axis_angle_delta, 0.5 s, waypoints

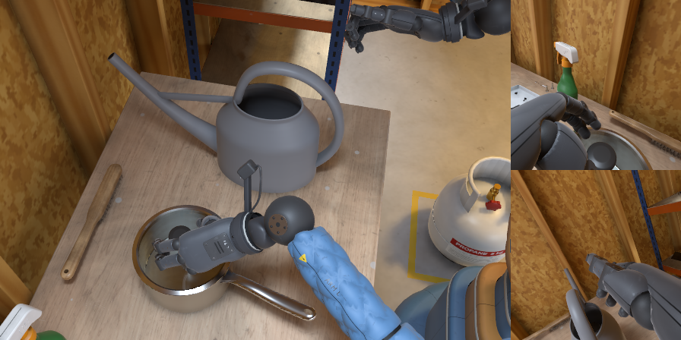R 525 -108 324, 58 65 -49, 76 -65 5, 0, tips 67 95 80, 27 81 105, 6 85 111, -16 79 105. L 770 203 154, 51 -43 -74, -64 -77 0, 62, tips 17 -8 124, 27 -88 125, 6 -87 124, -13 -40 67. Camera 558 610 963, 12 -57 -81, -98 -21 0

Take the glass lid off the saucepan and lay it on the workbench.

right position: 0.0 0.0 0.0; rotation: -0.06 -0.88 0.47 0.1; thumb: 0.0 0.0 0.0; index: 0.0 -0.1 0.0; middle: 0.0 0.0 0.0; ring: 0.0 0.1 0.1
left position: 0.4 -0.4 -1.1; rotation: -0.16 -0.90 -0.41 0.2; gripper: 5.9; thumb: 0.0 -0.2 0.0; index: 0.0 0.3 0.0; middle: 0.0 0.3 0.0; ring: 0.0 -0.1 0.0
